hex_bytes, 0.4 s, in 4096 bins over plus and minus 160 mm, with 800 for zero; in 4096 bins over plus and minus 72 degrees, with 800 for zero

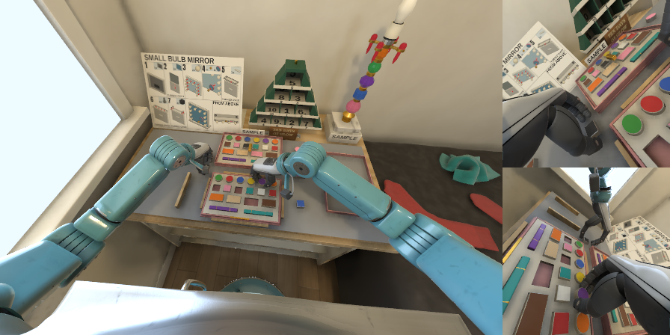R 38 524 321, -3 100 3, -80 -4 60, 20, tips 15 30 124, 21 64 125, 4 65 125. L -169 531 395, 1 100 2, -19 2 -98, 42, tips 15 -18 124, 21 -75 125, 4 -76 125. Base. Head 4 54. Camera 1330, 0 81 59, 100 0 0

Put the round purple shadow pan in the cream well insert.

7FF8057FD80C802800F268097B181C80783D8187FD81E8058008018208008008009F57FE7AF8008018418007FF841801800800800800800
